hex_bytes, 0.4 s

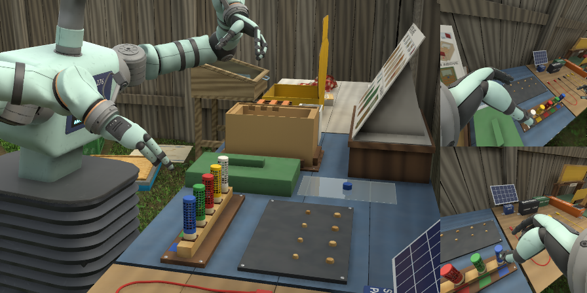R -102 314 960, 59 74 32, 48 0 -88, 29, tips 12 11 104, 13 68 105, 5 37 62. L 43 165 1340, -37 62 -69, -92 -13 38, 81, tips 13 10 103, 18 -89 104, 3 -89 105. Base. Camera 1351, 0 29 96, 100 0 0

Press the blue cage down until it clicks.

7E479D6A3800800800A36800800800800800800800800800800800800800800800000800800800800800800800800800800800800
